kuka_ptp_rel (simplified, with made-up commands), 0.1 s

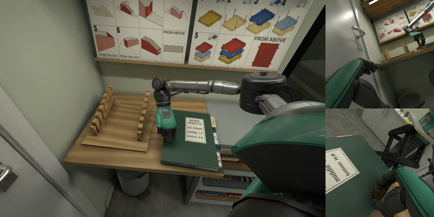R joints 74 60 -87 82 -72 100 46, 393 -340 863, 0 -1 -100, -91 41 0, 17, tips 16 28 124, 24 61 126, 5 59 124, -10 43 56, -22 42 51. L joints -48 14 15 105 134 -62 -110, 218 199 780, 44 -68 -59, -62 25 -75, 96, tips 15 12 123, 21 -106 124, 4 -106 125, -13 -107 122, -28 -104 102. Torso joints 289. Base. Head -38 36. Camera 104 -53 1354, 59 -49 -64, -61 -79 5

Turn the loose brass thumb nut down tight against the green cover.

R: PTP_REL {A1 -1.63, A2 3.45, A3 1.20, A4 2.08, A5 3.13, A6 -6.08, A7 7.99}
R: GRIP(1.4)
R: SET_thumb({thumb_x -0.8, thumb_y 1.7, thumb_z -1.4})
